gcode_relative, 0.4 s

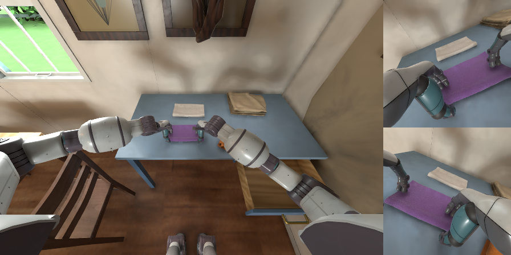R 609 -47 850, -7 21 -97, 100 1 -7, 59, tips 21 18 153, 30 97 154, 5 98 155. L 613 148 851, -7 -20 -98, -100 -1 7, 60, tips 21 -18 153, 30 -97 155, 5 -99 155. Base. Head 0 50. Camera 104 0 1544, 64 0 -77, 0 -100 0

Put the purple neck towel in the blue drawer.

T1 G91 G1 X0.7 Y-0.2 Z-3.0 A0.0 B0.0 C0.0 S59.0
T2 G91 G1 X0.3 Y-0.3 Z-1.8 A0.0 B0.0 C0.0 S60.4
